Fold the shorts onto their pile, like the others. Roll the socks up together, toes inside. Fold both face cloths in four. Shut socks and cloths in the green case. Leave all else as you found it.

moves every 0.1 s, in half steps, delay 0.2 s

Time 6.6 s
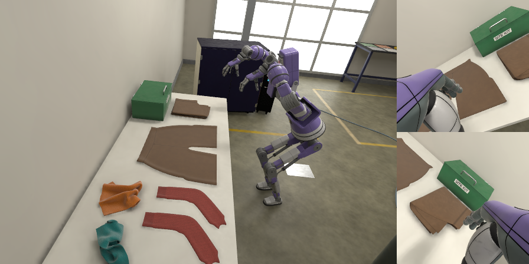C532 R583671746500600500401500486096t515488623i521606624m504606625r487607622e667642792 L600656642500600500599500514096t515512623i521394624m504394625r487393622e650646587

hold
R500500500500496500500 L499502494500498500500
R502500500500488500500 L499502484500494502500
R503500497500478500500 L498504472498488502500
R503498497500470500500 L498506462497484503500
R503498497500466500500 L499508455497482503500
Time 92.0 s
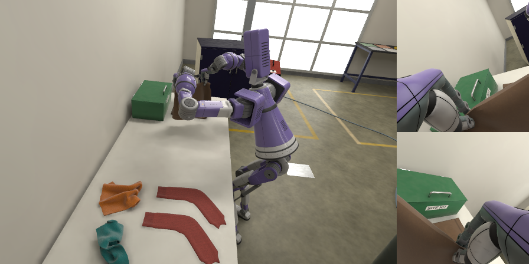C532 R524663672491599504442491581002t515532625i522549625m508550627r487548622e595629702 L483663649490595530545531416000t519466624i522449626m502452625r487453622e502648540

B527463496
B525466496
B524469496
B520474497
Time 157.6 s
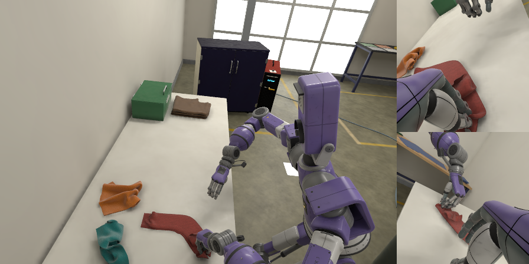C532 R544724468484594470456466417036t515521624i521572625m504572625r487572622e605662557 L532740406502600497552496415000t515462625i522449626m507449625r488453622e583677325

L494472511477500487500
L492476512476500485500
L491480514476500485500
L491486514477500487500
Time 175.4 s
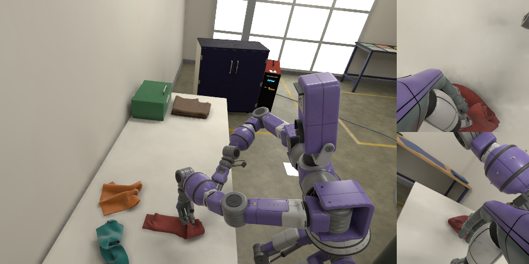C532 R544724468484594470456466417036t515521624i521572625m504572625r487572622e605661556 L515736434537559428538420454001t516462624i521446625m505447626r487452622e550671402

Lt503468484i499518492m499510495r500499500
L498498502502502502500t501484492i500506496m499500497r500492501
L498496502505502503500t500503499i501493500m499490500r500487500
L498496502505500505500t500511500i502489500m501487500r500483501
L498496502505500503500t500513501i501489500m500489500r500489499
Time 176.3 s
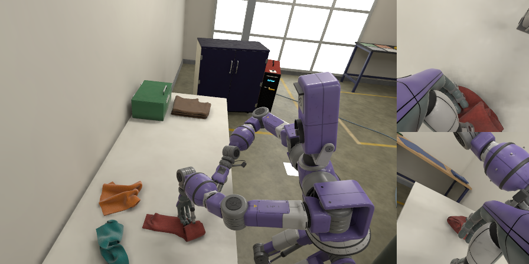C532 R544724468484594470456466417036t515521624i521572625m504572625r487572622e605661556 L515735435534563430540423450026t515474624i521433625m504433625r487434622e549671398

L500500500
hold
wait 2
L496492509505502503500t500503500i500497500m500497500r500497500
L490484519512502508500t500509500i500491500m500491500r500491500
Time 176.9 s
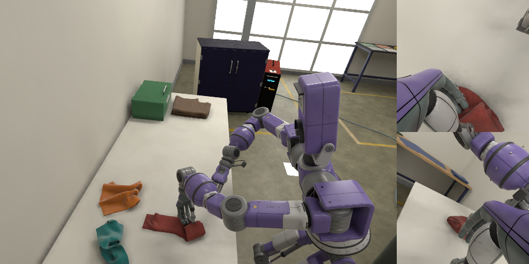C532 R544724468484594470456466417036t515521624i521572625m504572625r487572622e605661556 L515735435534564431540424449024t515473624i521434625m504434625r487433622e549671397

L486476521521502510500t500514500i500486500m500486500r501489500
L488472519527502511500t500517500i500484500m500484500r501487500
L492468510529498512500t500517500i500483500m500483500r500485500
L498466500529496512500t500518500i500484500m500483500r500482500
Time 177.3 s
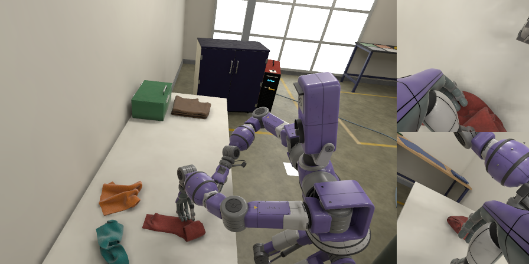C532 R544724468484594470456466417036t515521624i521572625m504572625r487572622e605661556 L513732439530571436543430443041t515481624i521425625m504425625r487425622e548670395

L503466493527494513500t500514500i500488500m500487500r500484499
L504466491529494510500t500508500i500493500
L504468489529494510500
L504472489529494510500i500499500
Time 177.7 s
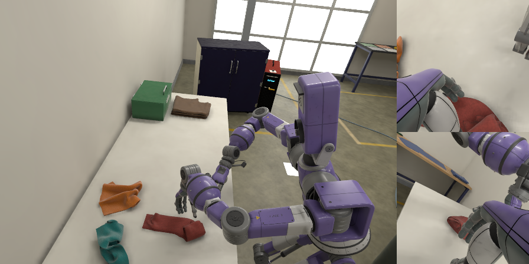C532 R544724468484594470456466417036t515521624i521572625m504572625r487572622e605661556 L512726440524585453550448431084t515503624i521404625m504404625r488404622e548669381

L506480489527494511500e516506433
L507488486527494513500
L510494481526492515500
L514498479526492517500
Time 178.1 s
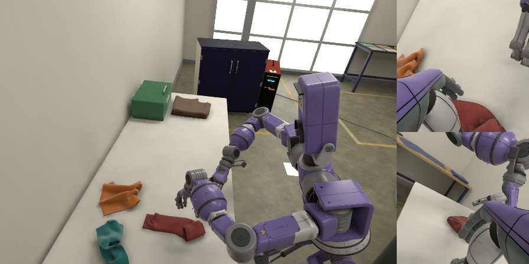C532 R544724468484594470456466417036t515521624i521572625m504572625r487572622e605661556 L512720439518594472556467424090t515506624i521401625m504401625r488400621e551671367

L517498472524492517500
L520500467522492518500
L522500467522494516500
L520502469519496514500
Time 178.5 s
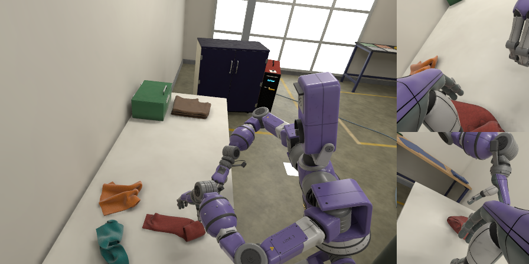C532 R544724468484594470456466417036t515521624i521572625m504572625r487572622e605661556 L515719435507599491563489423090t515506624i521401625m504401625r488400621e557675353

L515502474515496511500
L511502483510496508500
L506500491
hold
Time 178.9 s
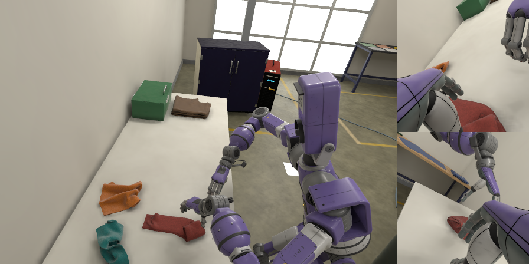C532 R544724468484594470456466417036t515521624i521572625m504572625r487572622e605661556 L518719429496600505567506426090t515506624i521401625m504401625r488400621e567678340

L500500500
hold
hold
hold
L502500498 B501499500
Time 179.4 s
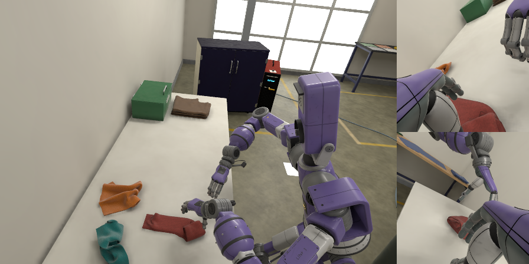C532 R544724468484594470456466417036t515521624i521572625m504572625r487572622e605661556 L519719428494600507567509426090t515506624i521401625m504401625r488400621e568678339

L503500495 B501498500
L503500493 B502497500
L505500493 B502496500
L506500491 B503495500
L506502489 B504494500
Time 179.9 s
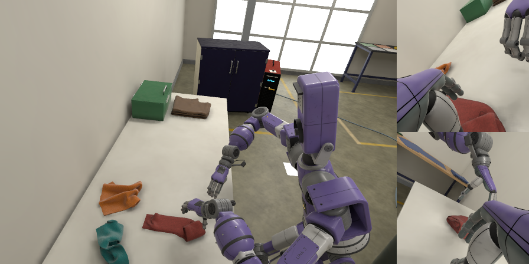C532 R544724469484594470456466417036t515521624i521572625m504572625r487572622e605661557 L519719428494600507567509426090t515506624i521401625m504401625r488400621e569678338

L505500487 B504494500
L507500486 B504493500
L509500484 B505492500
L510500481 B506491500
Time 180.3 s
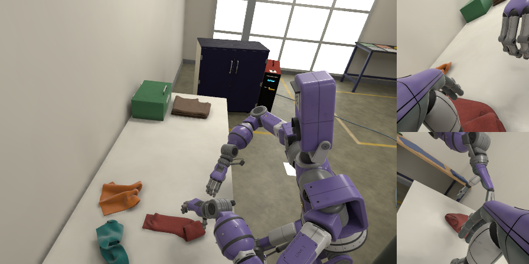C532 R542724471484594470456466417036t515521624i521572625m504572625r487572622e603661560 L519719428494600507567509426090t515506624i521401625m504401625r488400621e569678339

L511500483 B506491500
L512500479 B506490500
L512500479 B506489500
L512500479 B507489500
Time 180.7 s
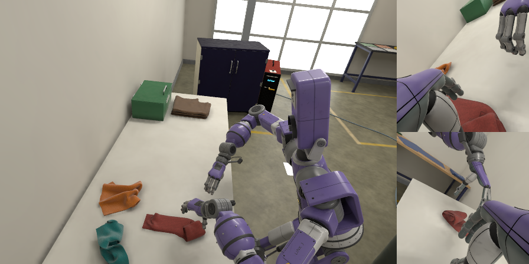C532 R540724475484594470456466417036t515521624i521572625m504572625r487572622e601661563 L519719428494600506567509426090t515506624i521401625m504401625r488400621e570677339

L513502477 B508489500
L513502473 B508488500
L515500472 B508487500
L515498474 B508487500
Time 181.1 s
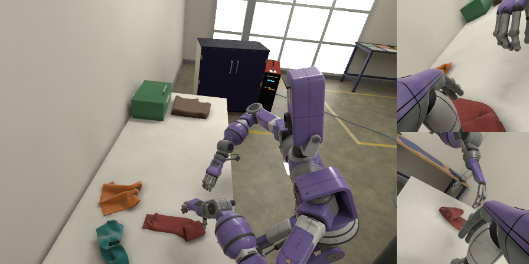C532 R537724480484594470456466417036t515521624i521572625m504572625r487572622e599661568 L519719428494600507567509426090t515506624i521401625m504401625r488400621e571676340

L515500474e524482477 B508486499
L514502470 B509486499
L516500470 B509486500
L517500472 B509486500
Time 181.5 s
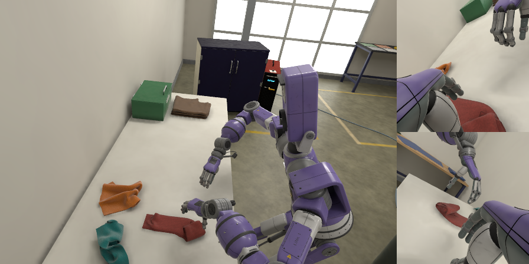C532 R534724486484594470456466417036t515521624i521572625m504572625r487572622e596661573 L519719428494600507567509426090t515506624i521401625m504401625r488400621e573673341

L518500470 B509485500
L518500470 B510484500
L516500470 B510485500
L516500468 B510485500
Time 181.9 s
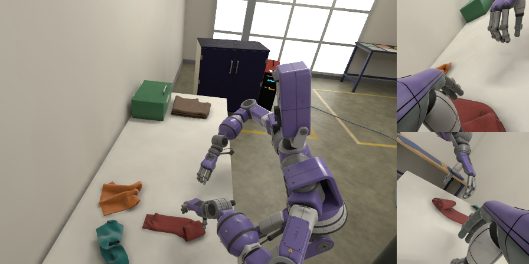C532 R531724492484594470456466417036t515521624i521572625m504572625r487572622e592661580 L519719428494600507567509426090t515506624i521401625m504401625r488400621e575669342

L518500470 B509485500
L518500468 B509484500
L516500470 B510485500
L516500470 B510485500
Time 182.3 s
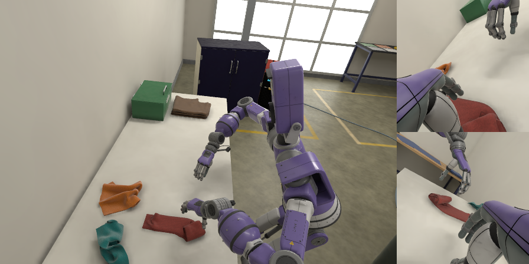C532 R526724499484594470456466417036t515521624i521572625m504572625r487572622e587661588 L519719429494600507567509426090t515506624i521401625m504401625r488400621e579665346

L516502470 B510485500
L518502468 B509485500
L518500470 B509485500
L517500472 B509486500
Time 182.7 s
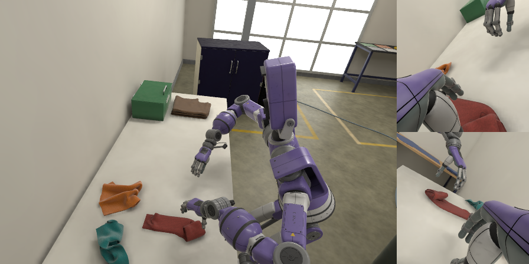C532 R523724505484594470456466417036t515521624i521572625m504572625r487572622e585661593 L518719429494600507567509426090t515506624i521401625m504401625r488400621e581661348

L515500472 B509486500
L515500472 B508487500
L515500474 B508487499
L515500474 B508487499
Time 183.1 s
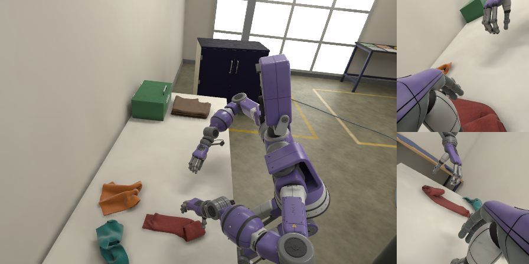C532 R520724511484594470456466417036t515521624i521572625m504572625r487572622e581661599 L518719429494600507567509426090t515506624i521401625m504401625r488400621e584657352

L513502477 B508488500
L511500477 B507489500
L511500477 B507489500
L512500479 B506490500
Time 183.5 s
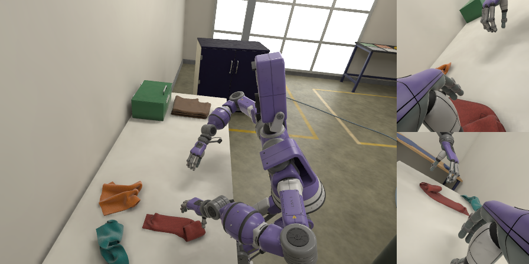C532 R517724517484594470456466417036t515521624i521572625m504572625r487572622e578661604 L518719429494600506567509426090t515506624i521401625m504401625r488400621e586653357

L510500481 B506491500
L510500481 B506491500
L508500482 B505492500
L507500484 B504492500
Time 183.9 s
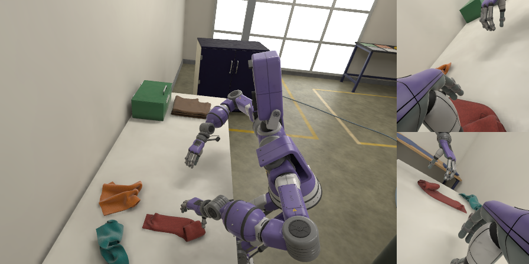C532 R514724521484594470456466417036t515521624i521572625m504572625r487572622e576661609 L518719429494600507567509426090t515506624i521401625m504401625r488400621e588649360

L507500486 B504493500
L508500488 B504494500
L506500491 B503495500
L504502491 B503496500
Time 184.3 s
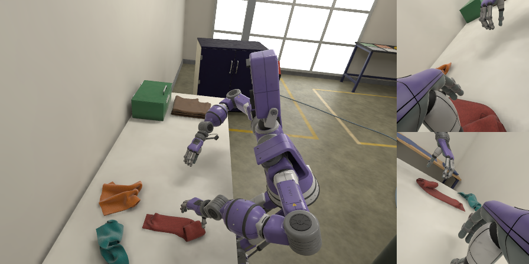C532 R513724524484594470456466417036t515521624i521572625m504572625r487572622e574661612 L518719429494600506567509426090t515506624i521401625m504401625r488400621e589646364

L505500493 B502497500
L503500495 B502498500
hold
hold
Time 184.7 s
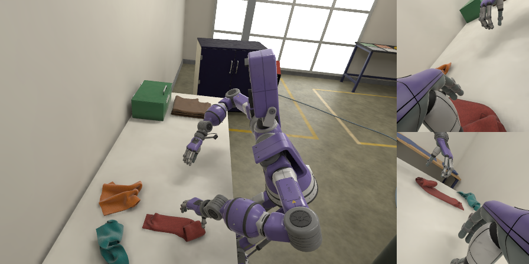C532 R512724526484594470456466417036t515521624i521572625m504572625r487572622e573661614 L518719429494600506567509426090t515506624i521401625m504401625r488400621e590645366

hold
L503502495500502500500t500498500i500502500m500502500r500503500
L504504491500506500500t500493500i500508500m500507500r500508500
L505510485500508500500t500488500i500512500m500512500r500513500
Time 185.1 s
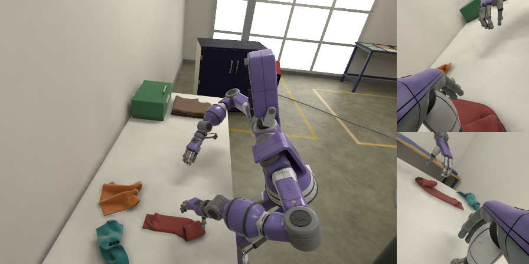C532 R511724526484594470456466417036t515521624i521572625m504572625r487572622e572661614 L518719429494600507567509426090t515506624i521401625m504401625r488401621e590645366

L504514483500510500500t500489500i500512500m500512500r500513500
L506516482500512502500t500489500i500512500m500512500r500513500
L505516485502512502500t500489500i500505500m500510500r500505500
L505520487502512502500i500505500m500505500r500505500
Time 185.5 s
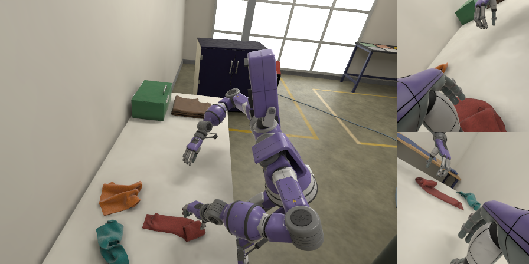C532 R511724526484594470456466417036t515521624i521572625m504572625r487572622e572661614 L519722426494600507561509421061t515492625i521417625m504416625r488417621e591644366

L502520491500512500500t500497500i500504500m500503500
L503522493500512500500t500501500i500501500m500501500
L501522496500510500500t500493499i500504500m500504500
L502524498t500499500i500501500m500501500
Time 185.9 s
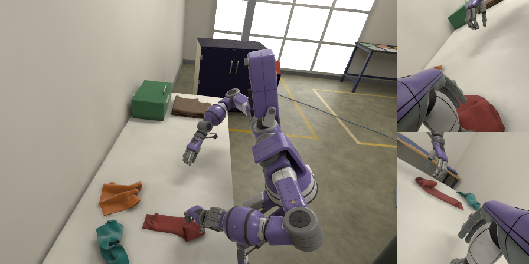C532 R511724526484594470456466417036t515521624i521572625m504572625r487572622e572661614 L520725424494599508555510417048t515485625i521422625m504422625r488422621e590645366

L502524498500502500500t500494499i500504499m500502499
L500526500t500502500i500499500m500499500
L500524500502500502500
L500524500
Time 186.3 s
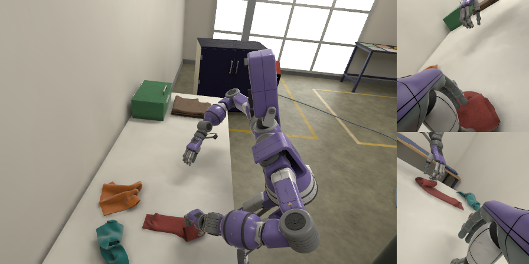C532 R511724526484594470456466417036t515521624i521572625m504572625r487572622e572661614 L520731423495599509551510415041t515481624i521425625m504424625r488422621e588647366

L500522500m500499500
L498522502
L498518502
L500514500
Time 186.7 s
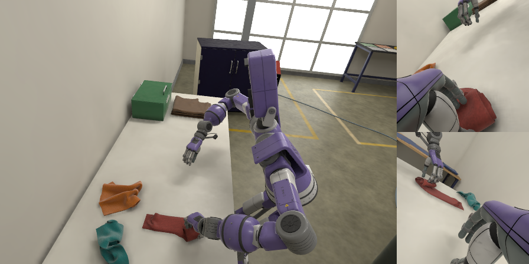C532 R511724526484594470456466417036t515521624i521572625m504572625r487572622e572661614 L520735423494599510552512415045t515483624i521423625m504423625r488422621e586649366

L500510500
hold
hold
hold
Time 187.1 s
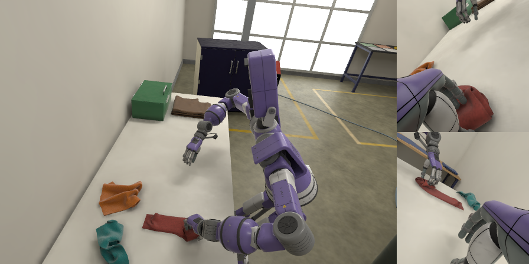C532 R511724526484594470456466417036t515521624i521572625m504572625r487572622e572661614 L520738424494599510552512415046t515483624i521423625m504423625r488422621e585651366

hold
L500502500
L500504500
L500506500
L500506500
L500506500
L500506500
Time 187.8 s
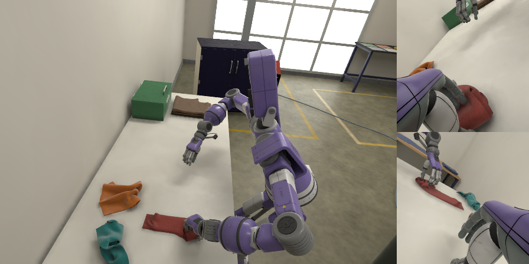C532 R511724526484594470456466417036t515521624i521572625m504572625r487572622e572661614 L520739424494599510552512415046t515483624i521423625m504423625r488422621e584651366

L500504500500500500500m500500501
L500504500
Lm500499501
L500506500
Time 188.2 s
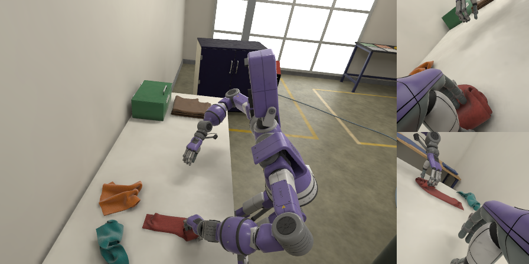C532 R511724526484594470456466417036t515521624i521572625m504572625r487572622e572661614 L520739424494599510552512415045t515483624i521423625m504423625r488422621e584652366

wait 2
Lm500500501
L500504500t500495500i500505500m500505500r500505500
L498504502
L498504502i500505500m500505500r500505500
L498504502t500496500i500505500m500505500r500504500
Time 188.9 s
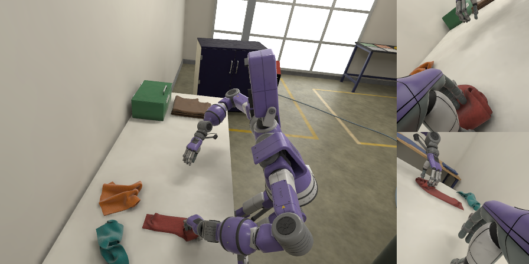C532 R511724526484594470456466417036t515521624i521572625m504572625r487572622e572661614 L520739424493599510552512415043t515482624i521424625m504425625r488423621e584652366

L498504502i500505500m500505500r500504500
L498504502t500496500i500505500m500505500r500504500
L498506502t500496500i500505500m500504500r500504500
L499506504t500496500i500506500m500504500r500504500
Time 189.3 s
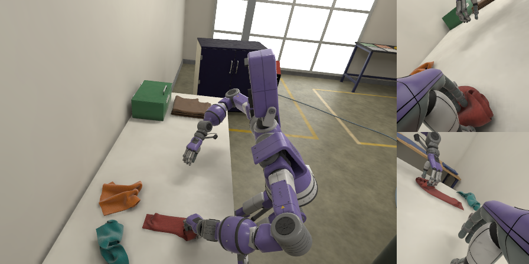C532 R511724526484594470456466417036t515521624i521572625m504572625r487572622e572661614 L519739425493599511552512415032t515477624i521430626m504430625r488429621e583652366

L498504502t500496500i500506500m500504501r500504500
L498504502t500495500i500506500m500504501r500504500
L498506502t500495500i500507499m500504500r500504500
L499506504t500495500i500507499m500505500r500505500
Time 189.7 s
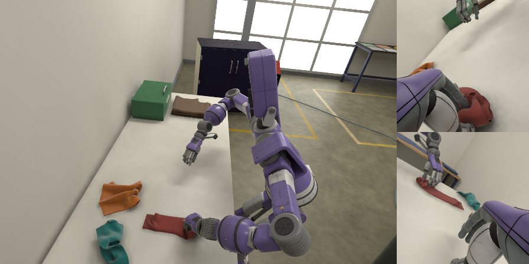C532 R511724526484594470456466417036t515521624i521572625m504572625r487572622e572661614 L518739426493599511552512415023t515473624i521435626m504435625r488434621e583653366

L498506502t500494500i500507500m500505500r500505500
L498506502t500494500r500505500
L498506502t500493499i499507499m500505500r500505500
L498506502i499509499m500505500r500505500
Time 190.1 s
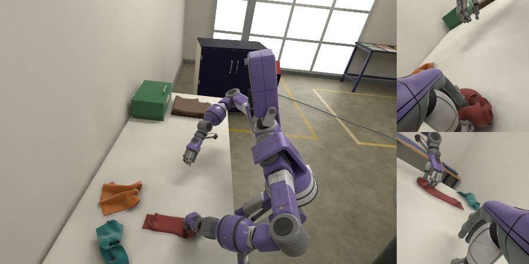C532 R511724526484594470456466417036t515521624i521572625m504572625r487572622e572661614 L518739427493599510552512415015t515470625i522441626m504440625r488440622e582654366

L498506502t500496499m500505500r500505500
Lt500494499i500504499m500501500r500506500
Lt501478494i499511496m500504498r500507500
Lt503465486i498518492m500508496
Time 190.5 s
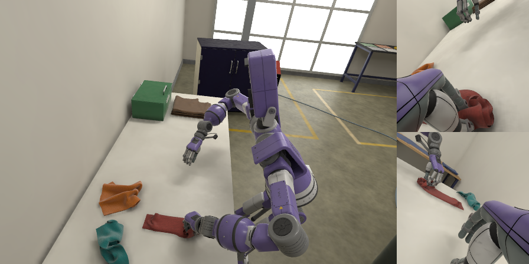C532 R511724526484594470456466417036t515521624i521572625m504572625r487572622e572661614 L517739428493599510552512415010t515470626i521446627m504444626r488445622e582654366

L502506500t505459480i498524489m501511495r500504499
Lt504460480
Li494522489r500503499
Li497524488m500510495
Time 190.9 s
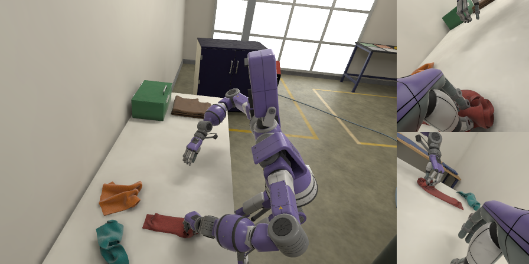C532 R511724526484594470456466417036t515521624i521572625m504572625r487572622e572661614 L517739428493599510552512415004t516466625i525448626m504445625r487450623e582654366

Lt505460480
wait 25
L500498502495500497500
L498488502490496492500
L495480505483492487500
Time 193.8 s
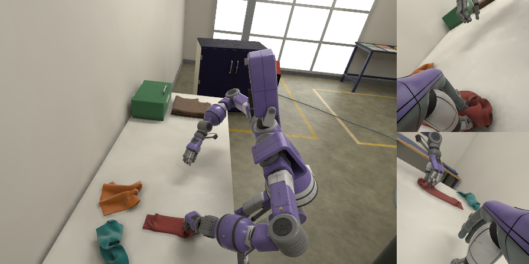C532 R511724526484594470456466417036t515521624i521572625m504572625r487572622e572661614 L517739428494599510552512415004t515465625i521448626m503446624r487451623e582654366

L493472508479490486500
L493472508476490485500
L491474508476490485500
L490478508478490484500
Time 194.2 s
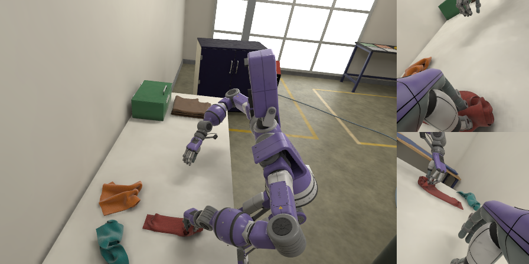C532 R511724526484594470456466417036t515521624i521572625m504572625r487572622e572661614 L517735429501600500556499417004t515465625i521448626m503446624r487451622e580654366

L490482508480488484500
L491486508480486482500
L490486508480486482500
L488486511482486481500
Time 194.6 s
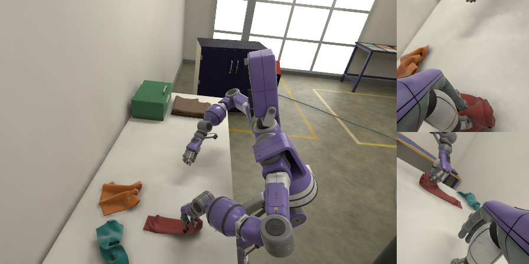C532 R511724526484594470456466417036t515521624i521572625m504572625r487572622e572661614 L516731430513598485560480423004t515465625i521448626m503446624r487451622e574658368

L488488511482486481500
L488490511482486481500
L488492509480486482500
L488494511480486482500
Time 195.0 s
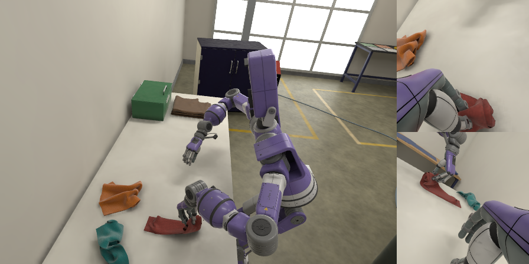C532 R511724526484594470456466417036t515521624i521572625m504572625r487572622e572661614 L514728431528592474564462433003t514465625i521448626m503446624r487451622e564663372

L488498511482486481500
L486500509484486483500m501510496
L486500509484484483500
L486502509486482481500
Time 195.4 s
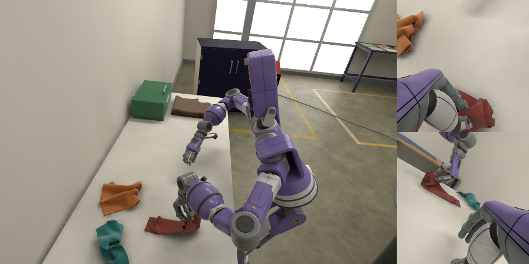C532 R511724526484594470456466417036t515521624i521572625m504572625r487572622e572661614 L512726433543584466564445446003t514465625i521448626m503446624r487451622e553667378

L486504509488482480500
L485504507490482482500
L485504507490480482500
L485506507490480482500
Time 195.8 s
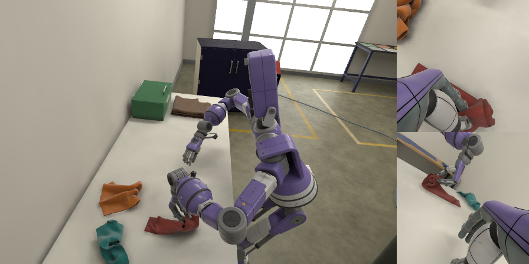C532 R511724526484594470456466417036t515521624i521572625m504572625r487572622e572661614 L510726434558573464562432460003t514465625i521448626m503446625r487451622e544670384

L483506508490480482500e468502531
L481508508490480482500
L481508506490480482500
L481512506490480482500
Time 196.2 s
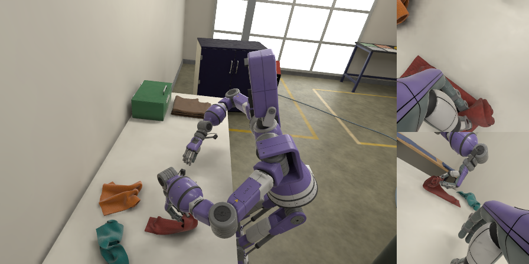C532 R511724526484594470456466417036t515521624i521572625m504572625r487572622e572661614 L507727436572562469556422474003t514465625i521448626m503446625r487451622e537672391

L480514504492480483500
L480518504495480485500
L482518504497482486500e482502528
L486516503498486490500e482496522
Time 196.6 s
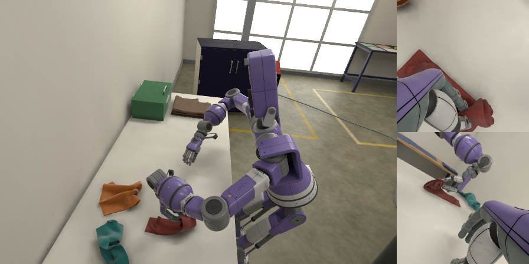C532 R511724526484594470456466417036t515521624i521572625m504572625r487572622e572661614 L503729438585549479547413488003t513465625i521448626m503446625r487451622e531674400

L488510502497492495500e487496517
L496506501497496497500e494498509
L498502500e497496503
hold
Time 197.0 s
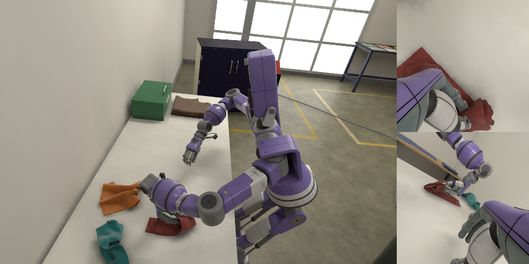C532 R511724526484594470456466417036t515521624i521572625m504572625r487572622e572661614 L501731438589543485542410493003t513465625i521448626m503446625r487451622e528674403

hold
L500498500
hold
L500502500502498502500
